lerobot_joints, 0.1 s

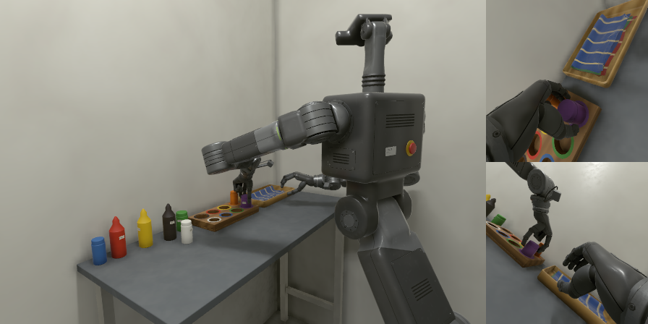R joints 21 42 -48 98 0 7 42, 493 -85 92, 55 54 -64, 45 45 77, 31, tips 15 24 124, 21 70 125, 4 70 125, -12 71 122, -28 73 109. L joints 67 34 -86 91 41 -58 56, 547 112 68, -1 0 -100, -98 21 1, 56, tips 15 -11 124, 24 -82 125, 6 -82 125, -10 -41 63, -22 -40 55. Torso joints 392. Base. Camera -572 827 448, 84 -53 -16, -54 -84 -3
{"right_j1.pos": 20.5, "right_j2.pos": 41.8, "right_j3.pos": -47.8, "right_j4.pos": 98.1, "right_j5.pos": 0.4, "right_j6.pos": 6.5, "right_j7.pos": 41.8, "right_grip.pos": 33, "right_thumb_x.pos": 15.1, "right_thumb_y.pos": 23.5, "right_thumb_z.pos": 124.2, "right_index_x.pos": 21.1, "right_index_y.pos": 70.0, "right_index_z.pos": 125.0, "right_middle_x.pos": 4.1, "right_middle_y.pos": 70.0, "right_middle_z.pos": 125.1, "right_ring_x.pos": -12.0, "right_ring_y.pos": 70.6, "right_ring_z.pos": 121.8, "right_little_x.pos": -28.0, "right_little_y.pos": 72.9, "right_little_z.pos": 109.1, "left_j1.pos": 67.1, "left_j2.pos": 33.9, "left_j3.pos": -85.6, "left_j4.pos": 90.7, "left_j5.pos": 40.9, "left_j6.pos": -58.2, "left_j7.pos": 56.0, "left_grip.pos": 59, "left_thumb_x.pos": 14.6, "left_thumb_y.pos": -10.9, "left_thumb_z.pos": 124.5, "left_index_x.pos": 23.8, "left_index_y.pos": -82.2, "left_index_z.pos": 125.2, "left_middle_x.pos": 6.3, "left_middle_y.pos": -82.1, "left_middle_z.pos": 124.9, "left_ring_x.pos": -9.6, "left_ring_y.pos": -40.5, "left_ring_z.pos": 63.3, "left_little_x.pos": -21.7, "left_little_y.pos": -39.5, "left_little_z.pos": 55.5, "t1.pos": 391.6, "forward.pos": 0.0, "left.pos": 0.0, "turn_left.pos": 0.0}

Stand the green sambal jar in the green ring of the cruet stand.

{"right_j1.pos": 20.5, "right_j2.pos": 41.8, "right_j3.pos": -47.8, "right_j4.pos": 98.1, "right_j5.pos": 0.4, "right_j6.pos": 6.5, "right_j7.pos": 41.8, "right_grip.pos": 32, "right_thumb_x.pos": 15.2, "right_thumb_y.pos": 23.4, "right_thumb_z.pos": 124.2, "right_index_x.pos": 21.1, "right_index_y.pos": 69.7, "right_index_z.pos": 125.2, "right_middle_x.pos": 4.1, "right_middle_y.pos": 70.8, "right_middle_z.pos": 125.1, "right_ring_x.pos": -12.1, "right_ring_y.pos": 70.9, "right_ring_z.pos": 121.8, "right_little_x.pos": -27.9, "right_little_y.pos": 72.7, "right_little_z.pos": 109.0, "left_j1.pos": 67.1, "left_j2.pos": 33.9, "left_j3.pos": -85.6, "left_j4.pos": 90.7, "left_j5.pos": 40.9, "left_j6.pos": -58.2, "left_j7.pos": 56.0, "left_grip.pos": 59, "left_thumb_x.pos": 15.2, "left_thumb_y.pos": -11.3, "left_thumb_z.pos": 124.5, "left_index_x.pos": 23.7, "left_index_y.pos": -82.4, "left_index_z.pos": 125.2, "left_middle_x.pos": 6.2, "left_middle_y.pos": -82.3, "left_middle_z.pos": 124.9, "left_ring_x.pos": -9.6, "left_ring_y.pos": -40.6, "left_ring_z.pos": 66.3, "left_little_x.pos": -21.2, "left_little_y.pos": -39.3, "left_little_z.pos": 59.4, "t1.pos": 391.6, "forward.pos": 0.0, "left.pos": 0.1, "turn_left.pos": 0.0}
